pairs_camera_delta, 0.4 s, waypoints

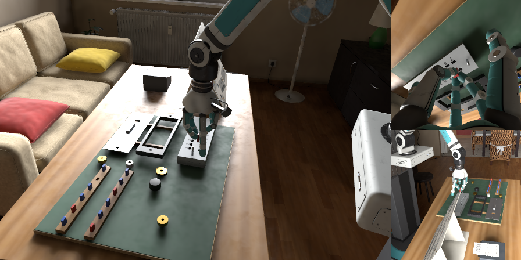R 9 12 908, -6 85 53, -98 -15 14, 3, tips 0 -9 145, 89 -29 145, 6 8 147, -6 8 148, -89 -29 145. Base. Camera 591, 5 -85 -53

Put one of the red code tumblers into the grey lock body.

position x=+6 y=+8 z=+9 rotation rx=+0.2 ry=+0.5 rz=+0.4 grip=-3 thumb thumb_x=+0 thumb_y=+11 thumb_z=-7 index index_x=+0 index_y=+0 index_z=+0 middle middle_x=-9 middle_y=-11 middle_z=-8 ring ring_x=+7 ring_y=-9 ring_z=-6 little little_x=+0 little_y=+0 little_z=+0 | base forward=+0 left=+0 turn_left=+0.0
